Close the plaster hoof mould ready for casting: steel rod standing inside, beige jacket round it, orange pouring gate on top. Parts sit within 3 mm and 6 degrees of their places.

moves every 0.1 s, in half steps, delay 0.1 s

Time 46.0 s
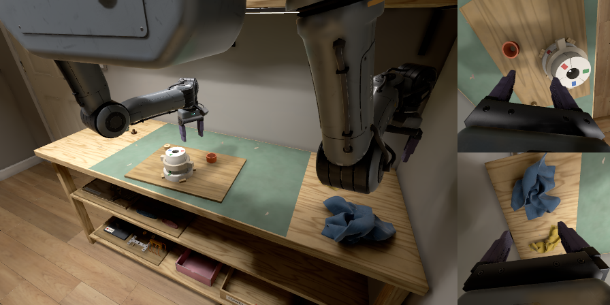C531 R613588394500600500409500542094e553554334 L466614473499600500418499442072e422556397

L577564524502500499500
L555576517
L530570509
L513552503
L501528502
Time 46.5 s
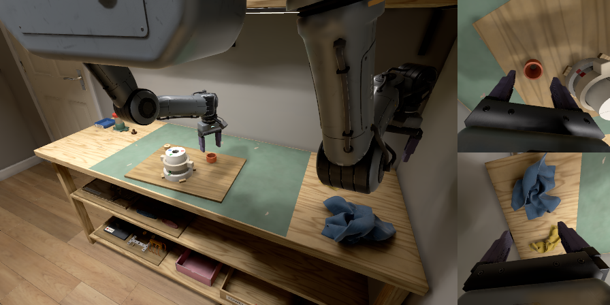C531 R613588394500600500409500542094e553554334 L479631477500600500418500443072e438552403

hold
hold
L499500498
L499506498
L500524500
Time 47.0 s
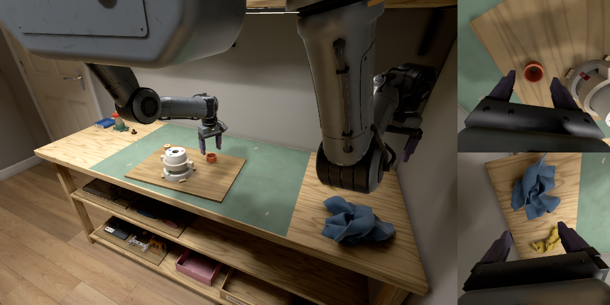C531 R613588394500600500409500542094e553554334 L479632477500600500418500442072e438552403

L503542500
L503546497
L502540499
L500522500
hold
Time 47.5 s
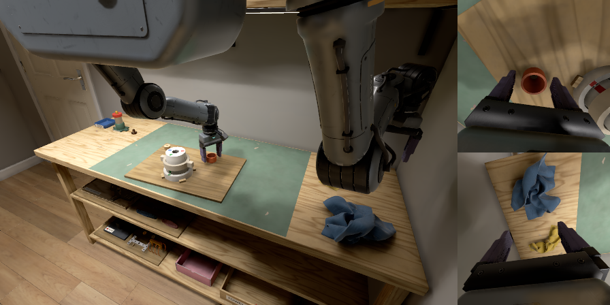C531 R613588394500600500409500542094e553554334 L480643477500600500418500442072e442550406

L500500500
hold
L500500500500500500460
L500500500500500500460
L500500500500500500460
hold
L500500500500500500460
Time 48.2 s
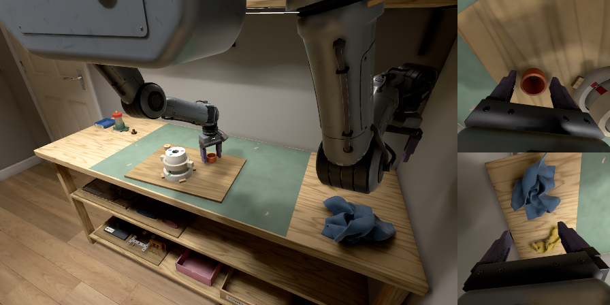C531 R613588394500600500409500542094e553554334 L480643477500600500418500442055e441550405

L500500500500500500460
L500500500500500500490
L500500500500500500490
L498496501500500500490
L493474498
L484450493500502500500
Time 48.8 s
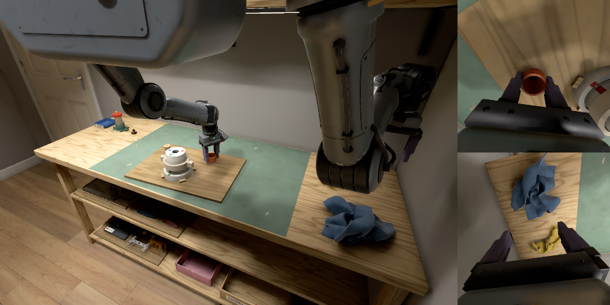C531 R613588394500600500409500542094e553554334 L479640477500600500418500442046e440551404

L462430476500504500500
L445418465498506501500
L432420455498506501500
L427422452497506500500
L421430448497508500500
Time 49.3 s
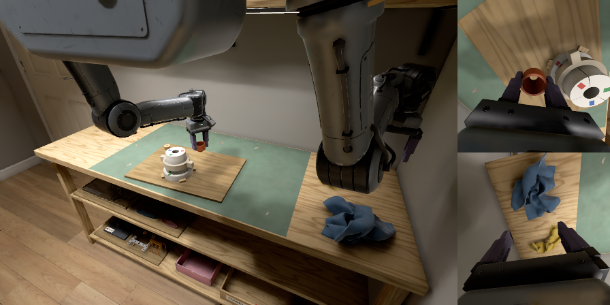C531 R613588394500600500409500542094e553554334 L464619467500600500415500447046e421558391

L420438450498508501500
L425460453498506501500
L434482458500504500500
L456504472500502500500
L476518483
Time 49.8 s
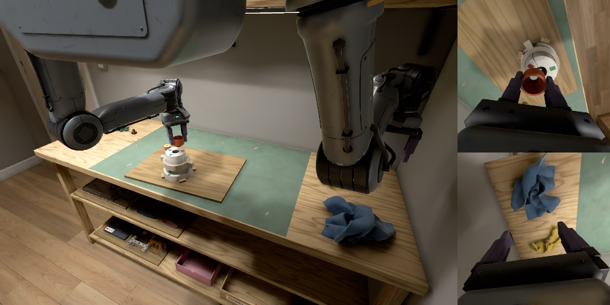C531 R613588393500600500409500542094e553554334 L446610456501600500413501451046e405558378

L489520493
L495512497
L497506500500502500500
L498504501
hold
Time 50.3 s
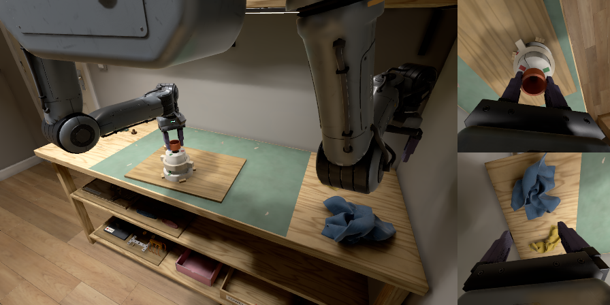C531 R613588394500600500409500542094e553554334 L445614455500600500412500452046e406558376

hold
hold
L500504497
L502508496
L500512497
L500514500
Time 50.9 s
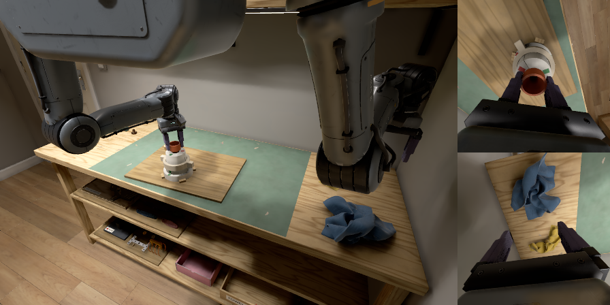C531 R613588394500600500409500542094e553554334 L445615454500600500412500452046e407558375

L500516500
L500512500
L500506500
hold
hold
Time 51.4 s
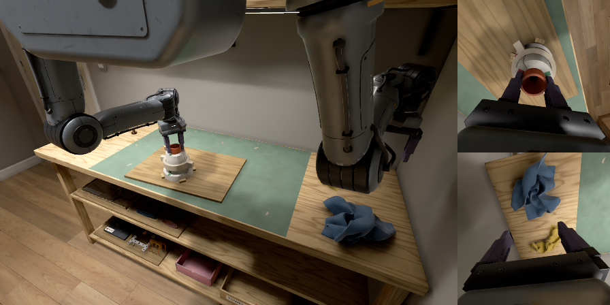C531 R613588394500600500409500542094e553554334 L445618454500600500413500452046e408558374

L500502500500500500526
hold
hold
hold
hold
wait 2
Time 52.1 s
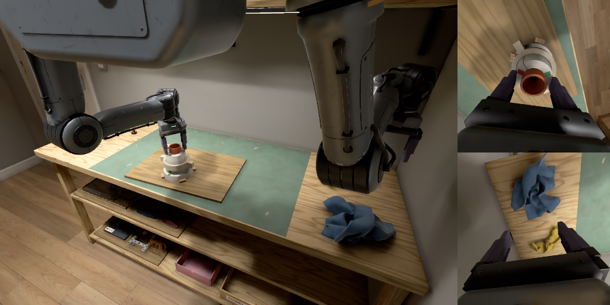C531 R613588394500600500409500542094e553554334 L445618454500600500412500452072e408558374

hold
L500488500
L500464500
L498438501e467498514
L500418500e463496521
L500418500e466496525
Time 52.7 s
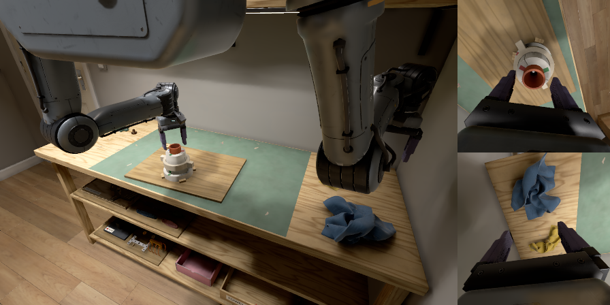C531 R613588394500600500409500542094e553554334 L445608454500600500413500452072e402558377

L500434500e476496525
L500458500e487498516
hold
L500498500
hold
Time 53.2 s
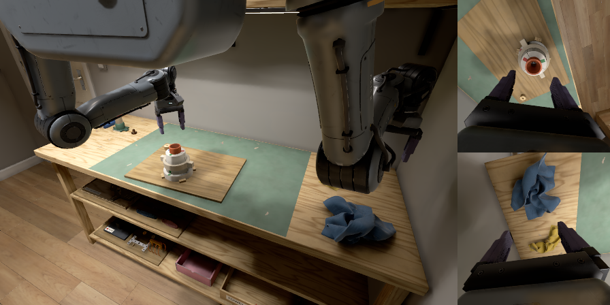C531 R613588394500600500409500542094e553554334 L445595454500600500413500452072e398557381

hold
hold
hold
hold
hold
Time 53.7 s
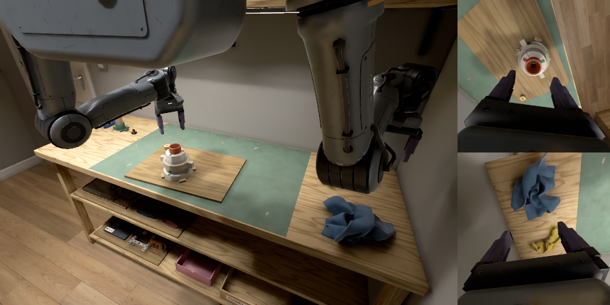C531 R613588394500600500409500542094e553554334 L445595454500600500413500452072e398557381

hold
hold
hold
hold
hold
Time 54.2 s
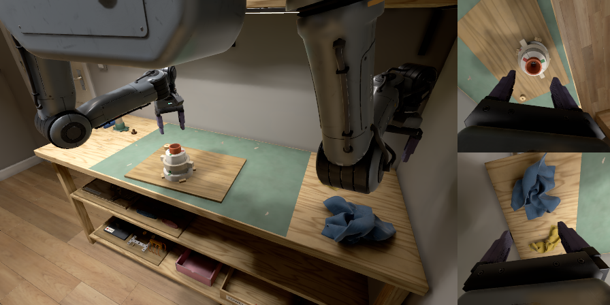C531 R613588394500600500409500542094e553554334 L445595454500600500413500452072e398557381

done
